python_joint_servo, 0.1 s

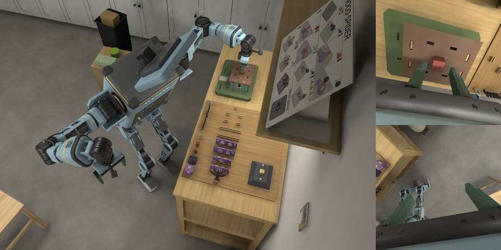R joints 170 77 -113 110 -66 115 -144, 356 -431 386, 1 1 -100, 0 -100 -1, 110. L joints 119 117 -92 109 88 -94 21, 228 635 168, 0 0 -100, 49 -87 0, 48. Torso joints 437. Base. Camera 1019 -601 1634, -41 38 -83, 69 72 -1
right.servo_j([2.962, 1.347, -1.973, 1.926, -1.155, 2.011, -2.510])
right.gripper.move(0.110)
left.servo_j([2.081, 2.047, -1.613, 1.902, 1.542, -1.637, 0.371])
left.gripper.move(0.048)
torso.move(0.437)
base.move(0.000, 0.000, 0.000)

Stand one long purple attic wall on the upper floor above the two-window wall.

right.servo_j([2.964, 1.346, -1.972, 1.925, -1.154, 2.012, -2.510])
left.servo_j([2.090, 2.022, -1.564, 1.941, 1.565, -1.694, 0.434])
